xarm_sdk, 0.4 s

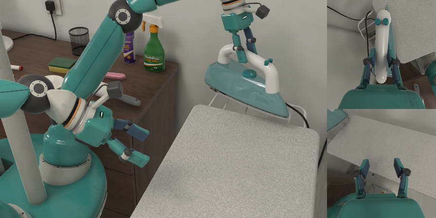R 403 -7 1043, 74 34 -59, 41 -91 -1, 65. L 526 446 1057, 39 -7 -92, -50 -86 -15, 29. Camera 651 -506 1544, -30 75 -59, 93 37 0
right.set_servo_cartesian([403.2, -6.7, 1043.1, -179.4, -54.1, 24.0])
right.set_gripper_position(576)
left.set_servo_cartesian([526.0, 446.0, 1056.9, -170.9, -21.2, -33.5])
left.set_gripper_position(255)

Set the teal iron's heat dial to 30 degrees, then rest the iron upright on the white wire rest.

right.set_servo_cartesian([402.0, -7.4, 1042.8, -179.4, -54.2, 24.0])
left.set_servo_cartesian([528.7, 493.5, 1028.8, -170.3, -21.6, -26.6])
left.set_gripper_position(0)
